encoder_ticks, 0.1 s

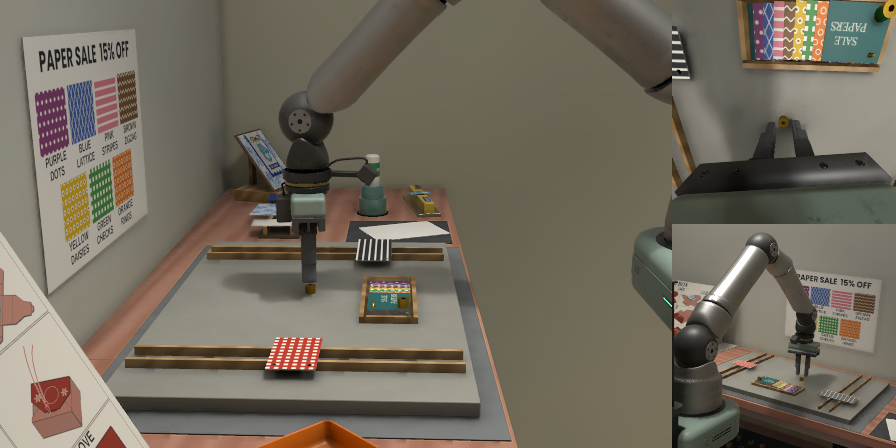R joints 0 45 -6 92 6 43 -14, 608 -35 53, 0 0 -100, -11 99 0, 23. Torso joints 519. Base. Camera 490 1142 422, 6 -97 -24, -100 -6 -1
2046,2558,1985,3094,2117,2542,1884,23,519,0,0,2048

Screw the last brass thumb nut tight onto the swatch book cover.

2046,2563,1986,3098,2118,2533,1884,23,519,0,0,2048
